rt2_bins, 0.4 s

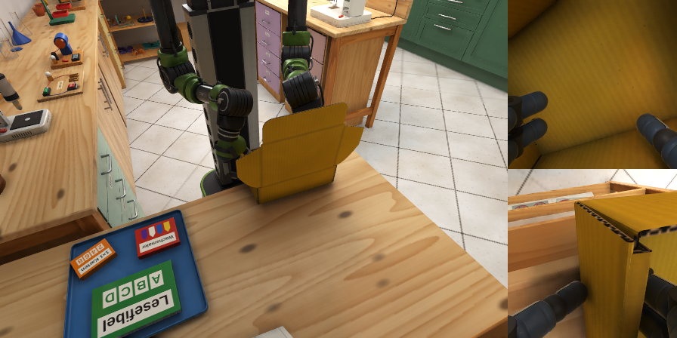R 438 -137 811, 23 30 -93, 2 95 31, 10, tips 0 -12 142, 12 16 145, -12 15 146. L 493 6 843, -9 -26 -96, 63 74 -26, 70, tips 0 44 145, 12 -43 147, -12 -43 146. Base. Camera 1006 -332 1407, -68 26 -69, 40 92 -5

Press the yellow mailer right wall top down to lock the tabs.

0 128 128 128 126 129 127 236 128 128 128 128 128 128 128 128 128 133 90 142 85 158 204 115 128 128 128 128 128 128 128 128 128 128 128 128
